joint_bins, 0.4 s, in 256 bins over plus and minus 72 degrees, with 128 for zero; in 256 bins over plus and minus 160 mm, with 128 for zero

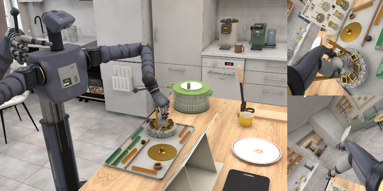R joints 86 64 -28 119 39 -94 124, 518 -379 647, 95 29 -13, 30 -95 5, 96, tips 15 -12 123, 21 106 124, 4 106 125, -13 107 122, -28 104 102. L joints 90 66 -110 115 48 -46 45, 529 280 102, 6 13 -99, -93 36 -1, 35, tips 16 -20 124, 23 -71 125, 6 -70 125, -10 -43 56, -22 -42 51. Torso joints 793. Camera 1409 -892 866, -60 70 -40, 77 63 -6

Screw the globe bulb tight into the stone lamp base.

128 128 128 128 128 128 128 255 128 128 128 128 128 128 128 128 128 128 128 128 128 128 128 128 128 128 128 128 127 128 91 132 140 130 128 121 129 128 123 130 128 128 128 128 128 128 128
